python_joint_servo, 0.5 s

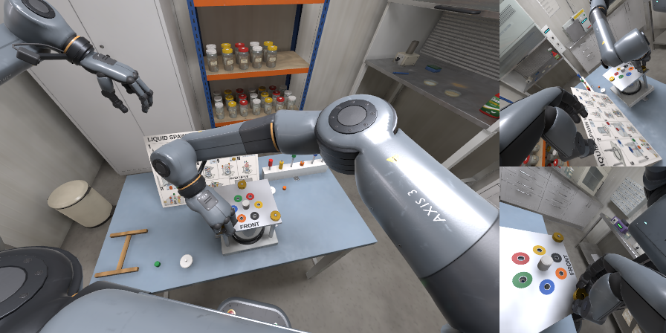R joints 104 2 -99 70 -57 102 19, 322 126 202, -3 -1 -100, -47 -88 2, 19, tips 18 28 123, 25 62 124, 6 64 124, -14 43 56. L joints 62 96 -57 70 -43 88 102, 524 421 411, 0 0 -100, -34 94 0, 40, tips 16 -18 123, 26 -75 125, 6 -75 125, -13 -40 67. Torso joints 717. Base. Head 10 48. Camera 129 15 670, 66 12 -74, 18 -98 0
right.servo_j([1.812, 0.026, -1.725, 1.223, -0.991, 1.773, 0.330])
right.gripper.move(0.019)
right.move_thumb(0.018, 0.028, 0.123)
right.move_index(0.025, 0.062, 0.124)
right.move_middle(0.006, 0.064, 0.124)
right.move_ring(-0.014, 0.043, 0.056)
left.servo_j([1.084, 1.669, -1.003, 1.220, -0.759, 1.538, 1.785])
left.gripper.move(0.040)
left.move_thumb(0.016, -0.018, 0.123)
left.move_index(0.026, -0.075, 0.125)
left.move_middle(0.006, -0.075, 0.125)
left.move_ring(-0.013, -0.040, 0.067)
torso.move(0.717)
base.move(0.000, 0.000, 0.000)
head.move(0.179, 0.839)

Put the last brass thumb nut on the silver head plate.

right.servo_j([1.633, 0.323, -1.709, 1.427, -0.737, 1.327, 1.165])
right.gripper.move(0.004)
right.move_thumb(0.020, 0.056, 0.112)
right.move_index(0.024, 0.048, 0.119)
right.move_middle(0.006, 0.049, 0.117)
right.move_ring(-0.013, 0.043, 0.056)
left.servo_j([1.068, 1.676, -1.005, 1.230, -0.751, 1.525, 1.775])
left.move_thumb(0.017, -0.018, 0.123)
torso.move(0.723)
